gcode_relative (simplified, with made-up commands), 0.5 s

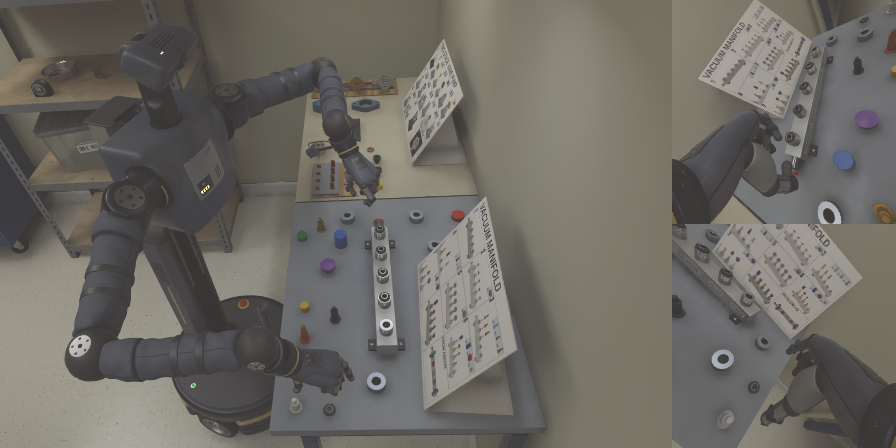R 575 -358 130, 0 0 -100, 85 52 0, 69, tips 15 -11 123, 15 102 124, 6 44 75, -10 40 67, -21 39 60. L 473 172 153, 0 0 -100, -87 49 0, 20, tips 17 -22 106, 17 -72 107, 6 -43 74, -10 -41 66, -21 -39 60. Base. Camera 833 -791 1062, -30 65 -69, 93 35 -7

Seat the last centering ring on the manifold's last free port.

T1 G91 G1 X1.5 Y0.1 Z-87.8 A0.0 B0.0 C0.0 S30.1
T1 M100 (thumb) 0.3 21.4 -16.4
T1 M100 (index) 1.2 -21.6 -17.4
